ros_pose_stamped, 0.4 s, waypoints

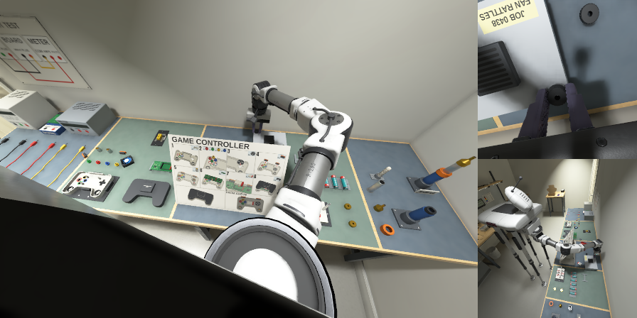R 852 155 75, 0 0 -100, -21 98 0, 22. Base. Head 21 54. Camera 239 26 659, 56 21 -80, 35 -94 0
pose: {position: {x: 0.8520, y: 0.1549, z: 0.0749}, orientation: {x: 0.107, y: -0.994, z: 0.000, w: 0.001}}
gripper: {position: 0.0225}
base: {forward: 0.0000, left: 0.0000, turn_left: 0.000}
head: {pan: 0.358, tilt: 0.934}

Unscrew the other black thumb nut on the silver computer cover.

pose: {position: {x: 0.8529, y: 0.1552, z: 0.0758}, orientation: {x: 0.265, y: -0.964, z: 0.000, w: 0.001}}
gripper: {position: 0.0375}
base: {forward: -0.0002, left: 0.0000, turn_left: 0.000}
